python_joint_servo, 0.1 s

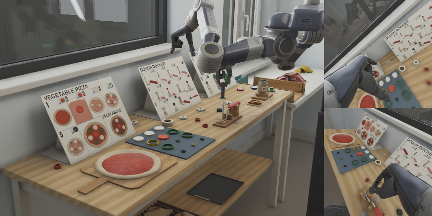R joints 43 54 -80 110 57 -68 32, 427 -9 209, -19 29 -94, 84 55 0, 3, tips 15 34 124, 16 60 125, 7 44 63, -10 42 56, -22 42 51. L joints 51 85 -56 101 64 -97 39, 519 235 394, 0 0 -100, -100 0 0, 71, tips 15 12 123, 15 -104 124, 6 -44 75, -10 -40 66, -22 -39 60. Torso joints 708. Base. Camera -451 1774 713, 55 -78 -31, -82 -57 0
right.servo_j([0.749, 0.941, -1.395, 1.920, 1.002, -1.192, 0.552])
right.gripper.move(0.003)
right.move_thumb(0.015, 0.034, 0.124)
right.move_index(0.016, 0.060, 0.125)
right.move_middle(0.007, 0.044, 0.063)
right.move_ring(-0.010, 0.042, 0.056)
right.move_little(-0.022, 0.042, 0.051)
left.servo_j([0.886, 1.490, -0.974, 1.763, 1.125, -1.699, 0.684])
left.gripper.move(0.071)
left.move_thumb(0.015, 0.012, 0.123)
left.move_index(0.015, -0.104, 0.124)
left.move_middle(0.006, -0.044, 0.075)
left.move_ring(-0.010, -0.040, 0.066)
left.move_little(-0.022, -0.039, 0.060)
torso.move(0.708)
base.move(0.000, 0.000, 0.000)

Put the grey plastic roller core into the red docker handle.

right.servo_j([0.742, 0.914, -1.415, 1.949, 0.957, -1.188, 0.589])
right.gripper.move(0.000)
right.move_thumb(0.016, 0.047, 0.120)
right.move_index(0.017, 0.047, 0.121)
right.move_ring(-0.011, 0.042, 0.056)
right.move_little(-0.021, 0.041, 0.051)
left.move_index(0.015, -0.105, 0.124)
left.move_middle(0.006, -0.043, 0.075)
left.move_ring(-0.009, -0.040, 0.067)
left.move_little(-0.021, -0.039, 0.060)
